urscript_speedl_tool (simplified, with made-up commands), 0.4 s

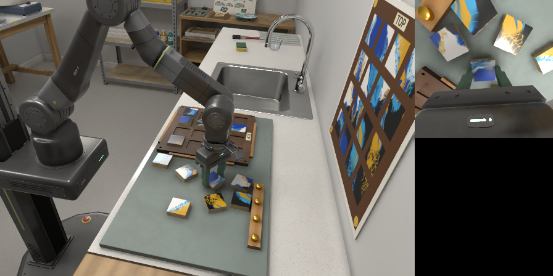R 46 607 648, 0 100 0, -73 0 -68, 51. Base. Camera 642, 3 58 82, 100 -5 0

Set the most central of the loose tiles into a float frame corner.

speedl(in_tool([-0.005, -0.011, -0.044, 0.00, 0.00, -0.07]), a=5)
rq_move(163)
set_base([0.000, 0.000, 0.000])
